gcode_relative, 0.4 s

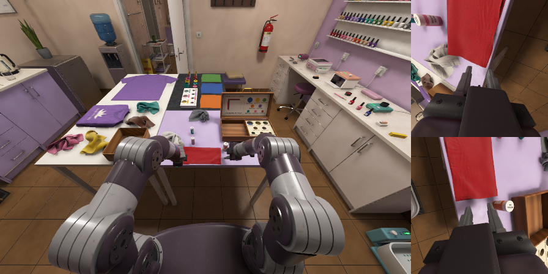R 536 -168 856, 46 34 -82, 88 -6 47, 36. L 513 120 854, 48 11 -87, -88 6 -47, 35. Base. Camera 23 -6 1531, 70 -4 -71, -6 -100 0

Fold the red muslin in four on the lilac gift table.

T1 G91 G1 X-16.8 Y-11.5 Z37.0
T2 G91 G1 X-14.6 Y10.7 Z36.9
